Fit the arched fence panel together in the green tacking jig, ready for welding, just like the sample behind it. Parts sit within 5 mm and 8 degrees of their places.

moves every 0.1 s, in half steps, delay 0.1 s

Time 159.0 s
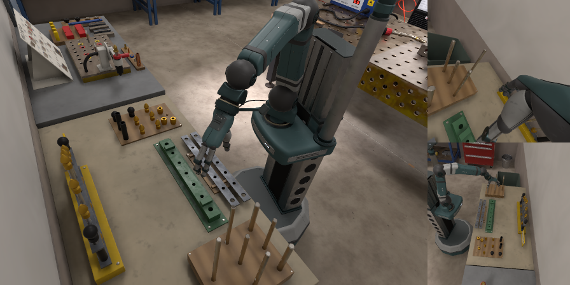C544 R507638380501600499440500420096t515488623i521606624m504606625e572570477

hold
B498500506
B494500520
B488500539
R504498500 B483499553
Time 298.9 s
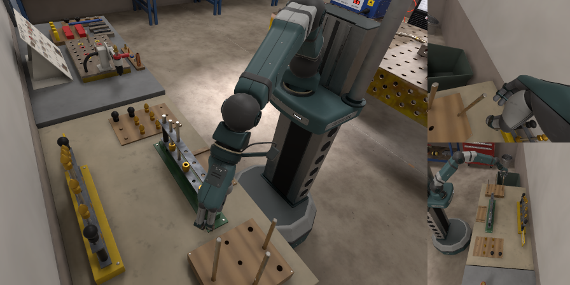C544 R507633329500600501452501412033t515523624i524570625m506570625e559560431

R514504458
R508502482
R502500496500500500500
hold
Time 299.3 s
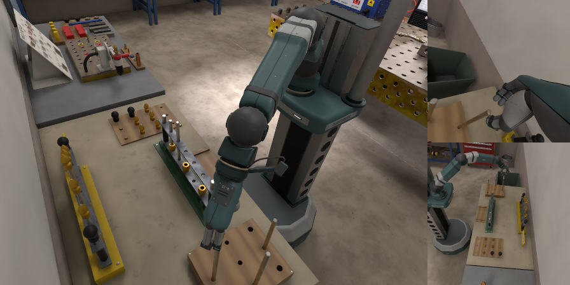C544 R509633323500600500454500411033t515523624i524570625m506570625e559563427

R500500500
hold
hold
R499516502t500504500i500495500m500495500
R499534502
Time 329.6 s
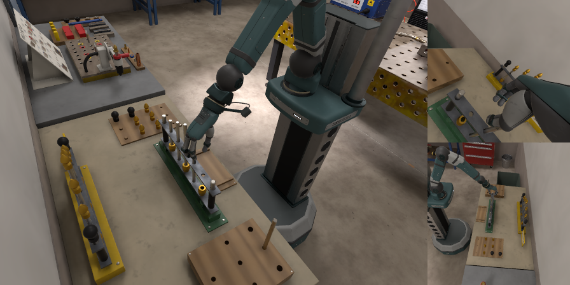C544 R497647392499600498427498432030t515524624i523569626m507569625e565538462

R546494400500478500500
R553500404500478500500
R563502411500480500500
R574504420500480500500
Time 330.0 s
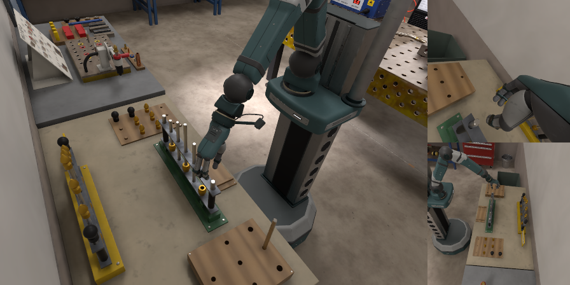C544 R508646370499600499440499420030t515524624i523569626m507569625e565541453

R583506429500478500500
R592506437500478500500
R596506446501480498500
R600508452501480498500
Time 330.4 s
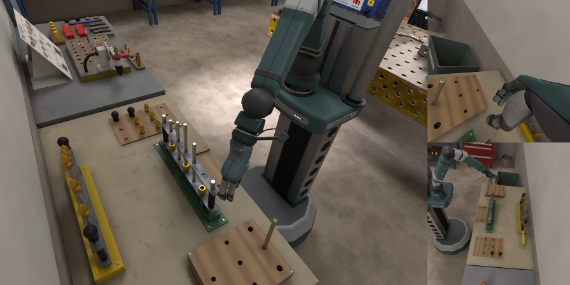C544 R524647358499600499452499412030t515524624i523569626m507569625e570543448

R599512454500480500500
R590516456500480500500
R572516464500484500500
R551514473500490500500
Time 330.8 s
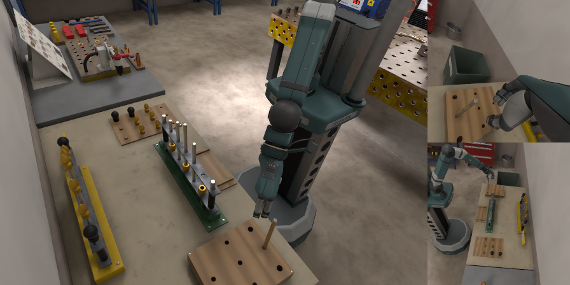C544 R544650348499600500466500406030t515524624i523569626m507569625e574544443

R529508484
hold
R503500499500500500500
hold
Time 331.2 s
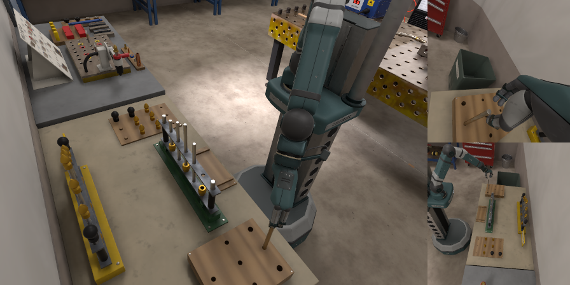C544 R547651346500600500468500405030t515524624i523569626m507569625e575545441

R500502500t500506500i500494500m500495500
R500514500
R500530500t500506500i500494500m500495500
R500550500t500505500i500494500m500495500
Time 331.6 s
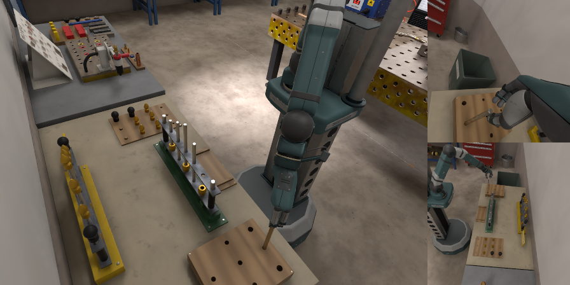C544 R547654346500600500469500405020t515530625i523564626m507565625e574546440

R500562500t500504500i500494500m500495500
R502556501t500505500i500494500m500495500
R502542501t500505500i500494500m500494500
R499522502t500505500i500494500m500494500
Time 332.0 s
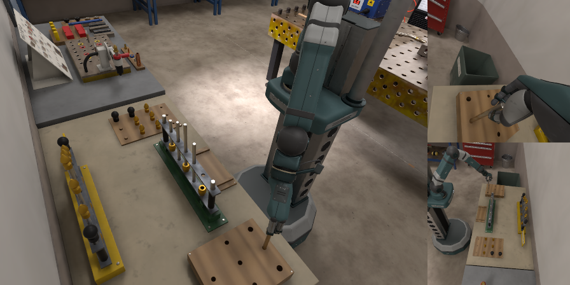C544 R547665346500600500469500405008t515535625i524557626m507559626e573551434

Rt500505500i500493500m500494500
Rt500503499i500498499m500499499
Rt501508497i499497498m500498498
Rt501509496m499497497
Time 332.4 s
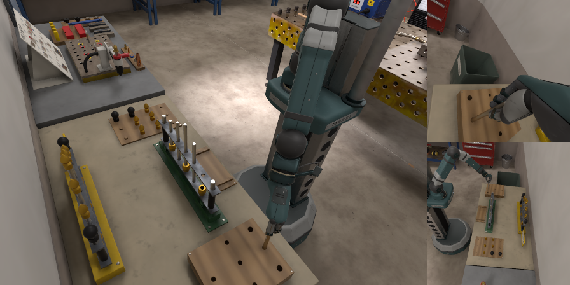C544 R547666346500600500468500405004t515536625i524554626m507557626e572551434

Rt501510497i499496499m499495498
Ri499495499
hold
Ri499495498m500495498
R500496500
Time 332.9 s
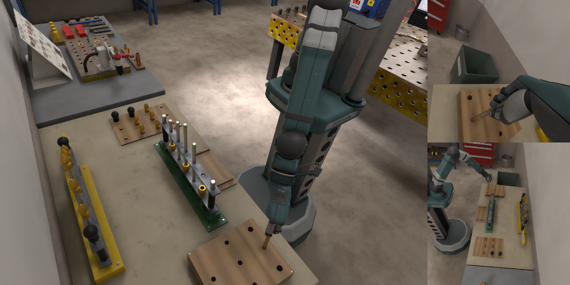C544 R547666346500600500468500405003t515537624i524554626m506557626e572551434

R500484500
R500468500
R500460500
R500462500
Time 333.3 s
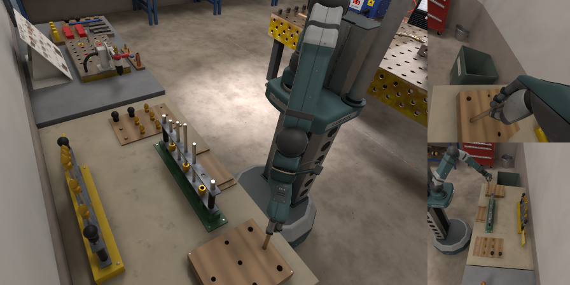C544 R547662346500600500468500405003t515537624i524553626m506556626e573549436

R500476500
hold
hold
hold
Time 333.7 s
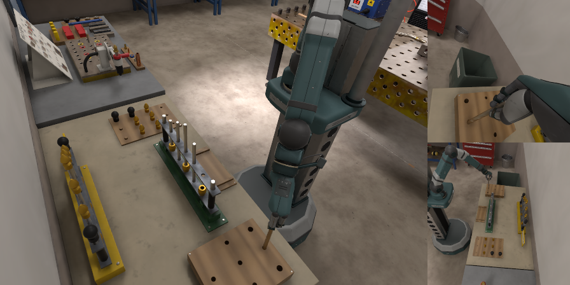C544 R547658346500600500468500405003t515537624i524553626m506556626e574548438

Rm500496498
hold
R500498500
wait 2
Rm500497499
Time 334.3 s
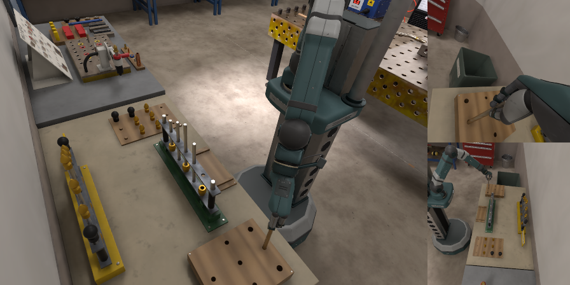C544 R547658346500600500468500405003t515537624i524553626m506557626e574548438

hold
hold
hold
R500486500497500501500
R501470503495500502500
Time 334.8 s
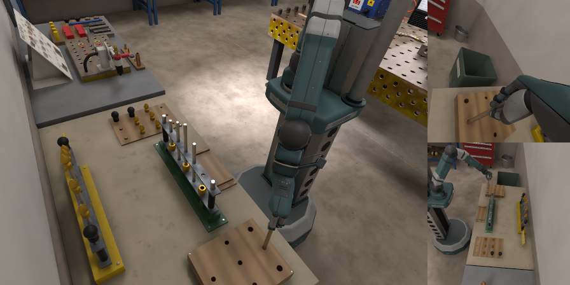C544 R547657346500600500468499405003t515537624i524553626m506557626e574547438

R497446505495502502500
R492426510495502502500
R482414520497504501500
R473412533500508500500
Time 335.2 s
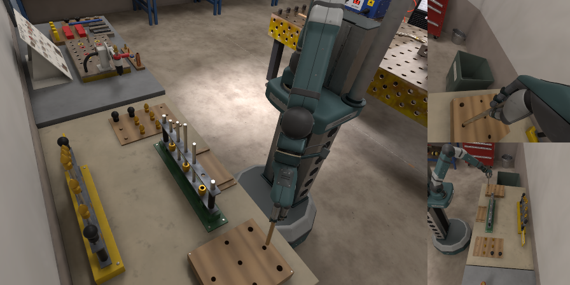C544 R546646347499600496467496406003t515538624i524553626m506557626e576542447

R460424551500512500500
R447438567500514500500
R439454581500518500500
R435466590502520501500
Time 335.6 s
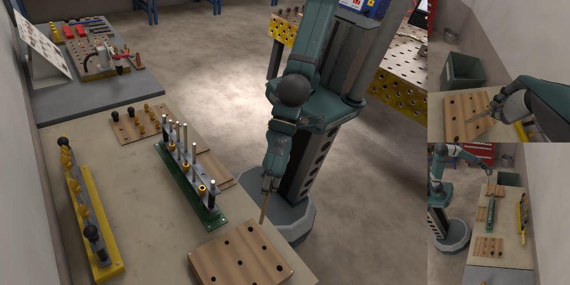C544 R536630361498600495457495410000t516541623i523551625m506556626e578536461

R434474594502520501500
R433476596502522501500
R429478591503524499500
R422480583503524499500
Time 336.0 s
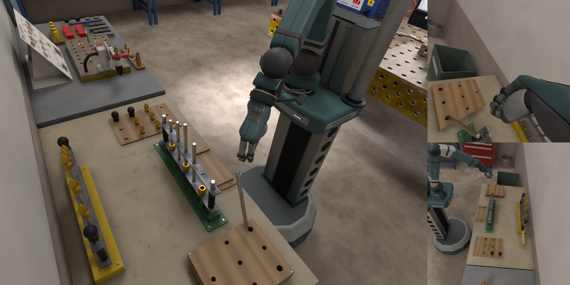C544 R524625378498600496445495417000t515542623i523551625m506554625e581532473

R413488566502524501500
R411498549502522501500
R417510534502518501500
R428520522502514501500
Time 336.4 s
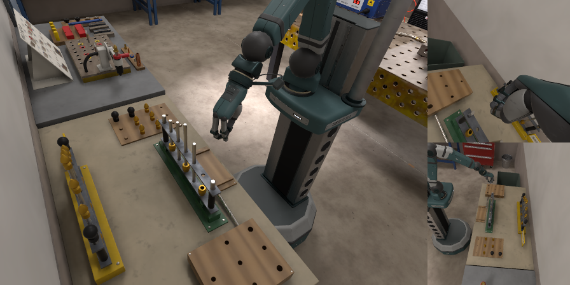C544 R508623390498600496432496427000t515542623i523551625m506554625e579533474

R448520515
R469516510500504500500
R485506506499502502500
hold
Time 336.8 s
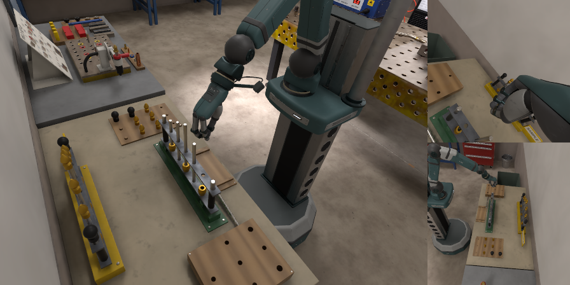C544 R499626393497600497428496431000t515542623i523551625m506554625e575534471

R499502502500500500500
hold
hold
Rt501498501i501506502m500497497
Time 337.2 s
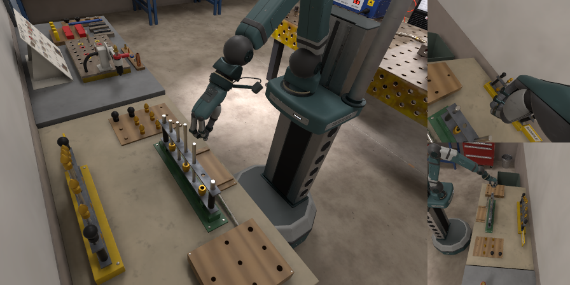C544 R499627393497600497428496431000t515542623i523551625m506554625e575534471

Rt500484503i499524504m499489485
Rt499466504i498539503m499486466
Rt500458502i495543499m501492457
Rt500459497i494531495m501501466
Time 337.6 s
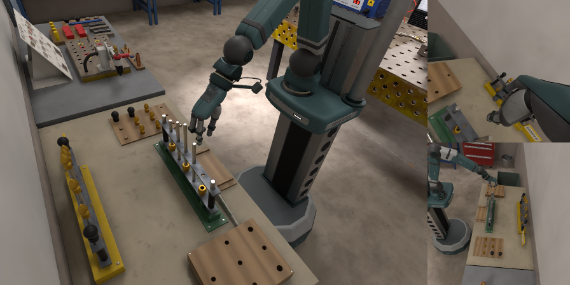C544 R499627393497600497428496431035t515514627i522588629m506540592e575534471

Ri494518495
Ri496509497
hold
Ri499503499
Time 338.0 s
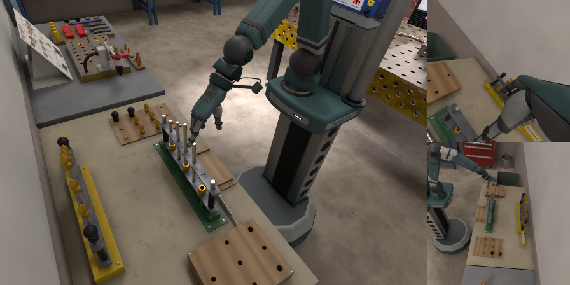C544 R499627393497600497428496431071t515488623i516604624m506544575e575534471

R506508497t500511501i499488501
R518522487498498499500i499489501
R534542475497496496500t500513500i500487500
R549562465496494495500t500510496i500488490
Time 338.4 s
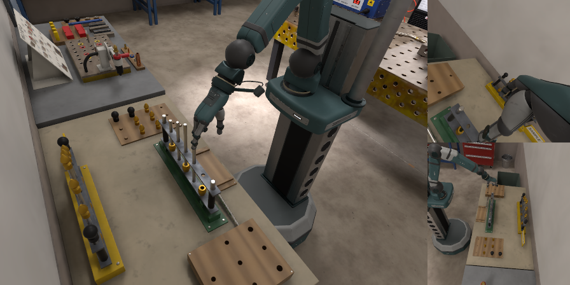C544 R504633389499600496430496429051t516501624i515591625m506544575e574534470

R559576459496494495500t500511490i500487485
R562584459497494494500t500513483i500489484
R558588461497494494500i501491490
R554592464495496493500t501511491i502490496
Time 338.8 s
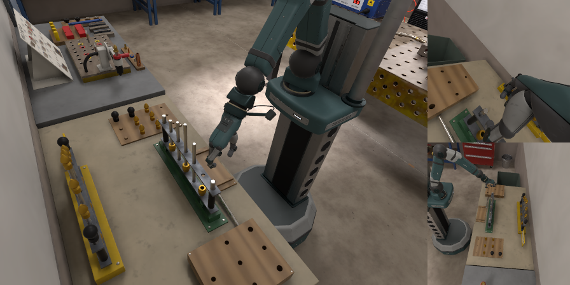C544 R514649382503600494432497426031t516515610i516577609m506544575e570538460

R551594466495498493500t501510497i501490499
R544598470495498493500t501510499i500495500
R538602473497500494500t500502499i500497500
R532604479497502494500
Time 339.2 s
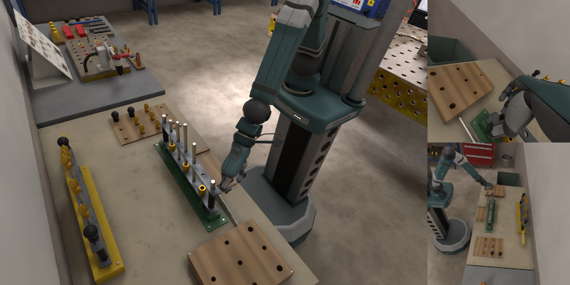C544 R524670376508599491433499426016t517525607i517568608m506544575e564546446

R525606484496502495500t500499500
R517608489496504495500t500503500i500499500
R513600493497506494500t500503500
R507578495496506495500i500497499m500500499
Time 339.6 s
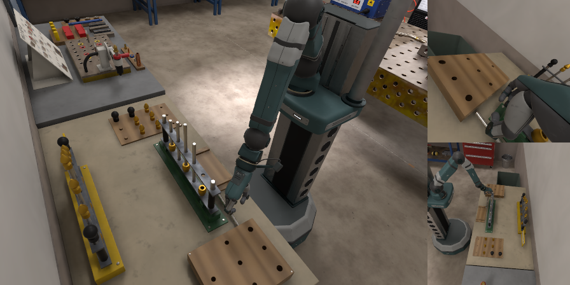C544 R528692373512599489431500428015t517525606i517567608m506544575e557560432

R503548499496504498500t501501500i500499500m500500499
Rt500502499i500498499
Rt501501500i500501500m500500501
R500500500m500500501
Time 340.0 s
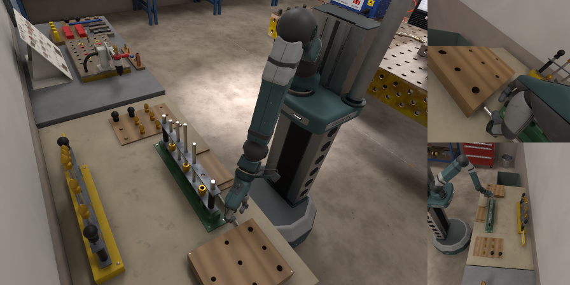C544 R528698373513598487430500429012t517527606i517566607m506544574e555564428

R500500500t500499501i500501501
R500504500
R500512500
R500524500
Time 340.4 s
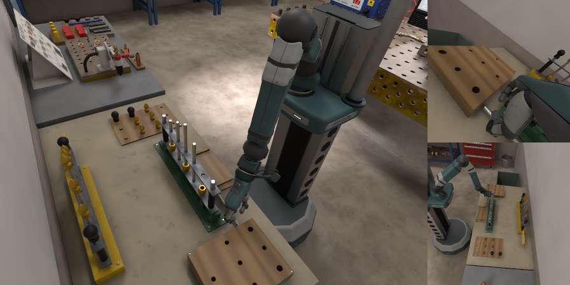C544 R528699373513598487430500429014t517527607i517567608m506544574e554565428

R500532500
R499534502
R500530500
R500526500
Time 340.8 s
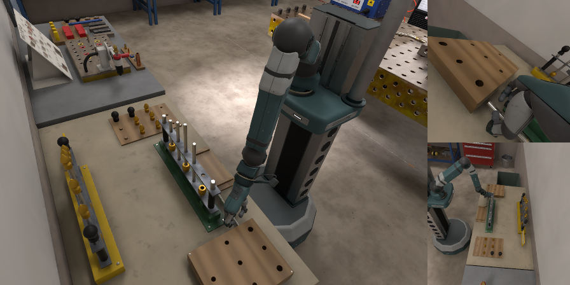C544 R528706372513598487430500429014t517527607i517567608m506544574e553571425

R500522500
R500516500
R499512502
R500508500
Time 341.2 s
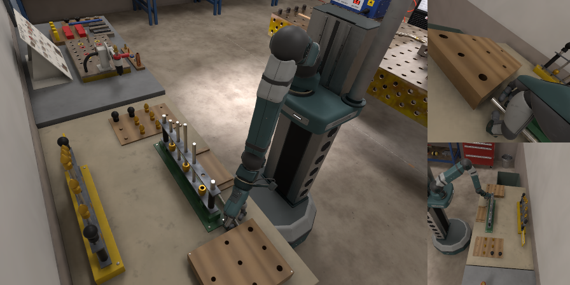C544 R528710373513598487430500429014t517526606i517567608m506544574e552574423

hold
R500504500
Rt500501500
hold
Rt500505500i500495500
hold
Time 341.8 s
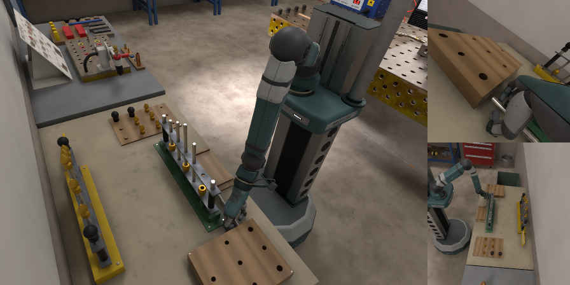C544 R528710373513598487430500429012t518527606i518566608m506544574e552574423

Ri500495500
Ri501495500
Rt500502500i501495500
Rt500498500i501495500
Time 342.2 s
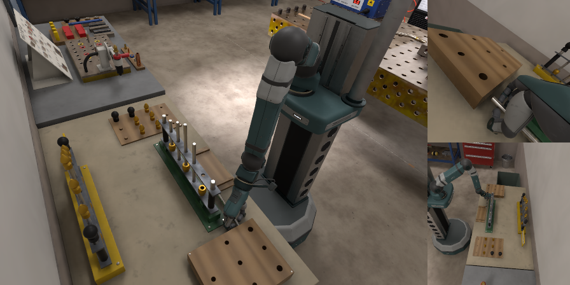C544 R528710373513598487430499429006t518531606i518561608m506544574e551574423

Rt500499500i500498499
Rt500503499i500497498m500500498
Rt501507498i501495497m500500497
Rm500500497
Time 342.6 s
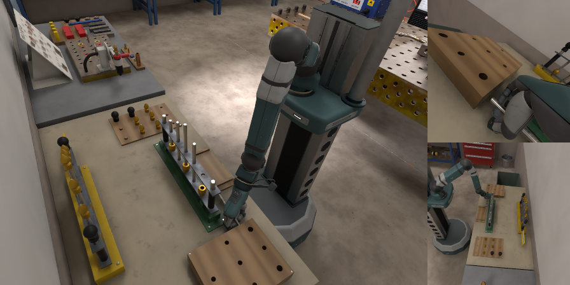C544 R528710373513598487430500429002t518533605i519557607m506544572e551574423

Rt500506498i501494497m500500497
Ri501494498m500500497
Rm500500497
Rm500500497
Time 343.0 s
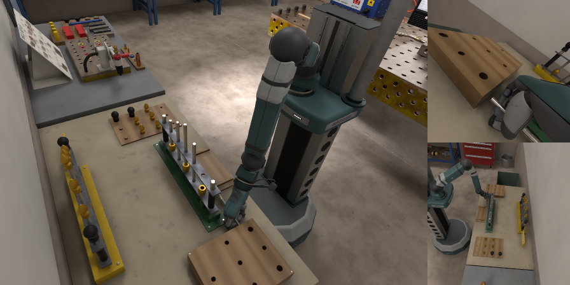C544 R528710373513598487430499429001t518534605i519557607m506544569e551574423

Rm500500497
hold
R500500500m500500497
R501498498
R503494499
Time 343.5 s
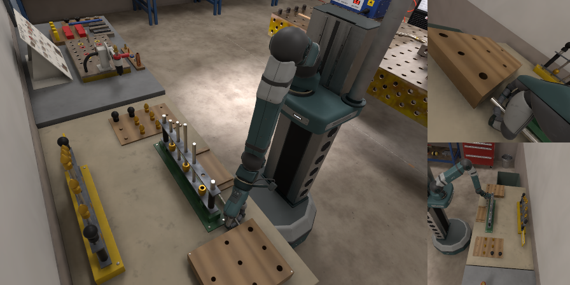C544 R528710373513598487430499429001t518534606i519557607m506544565e551574423

R503488499502498501500m500501498
R502484501t499502499i500496498
R504482502502498501500t499501499i500497498
R505478503502498501500m500500501
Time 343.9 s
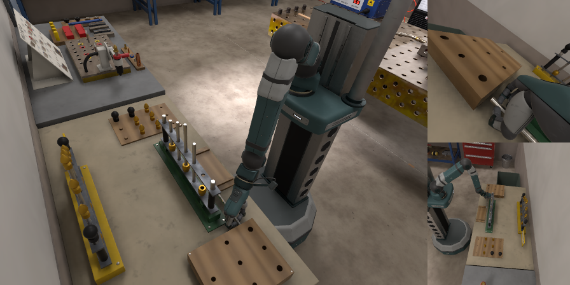C544 R529707373512598488431500428002t518534606i518557608m506545563e552571424

R507474504502496501500t500502499i501496498
R506470506502496501500i501495498
R505466507502496501500t500503498i501494497m500500499
R505462512502496501500t500504498
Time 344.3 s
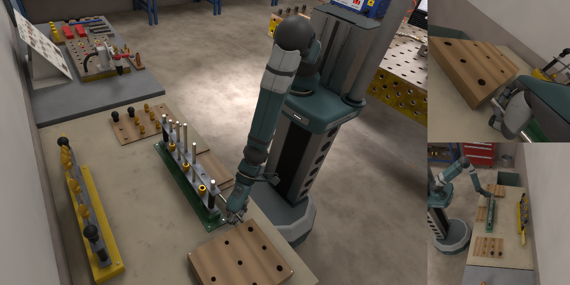C544 R530702374512599489432500427002t518534606i519557608m506545564e555566427

R506460515502496501500t500505497i501493496
R504458518502498501500
R501458519502498501500t500507497i501493497
R499460522504498502500
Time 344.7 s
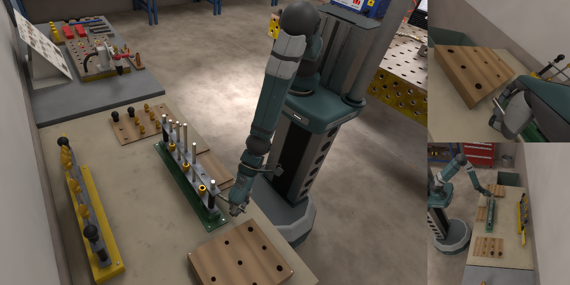C544 R531692378510599491433500425001t518534606i519556607m506545563e558558433

R498462524504498502500
R495462525
R494462527504500502500
R492464530
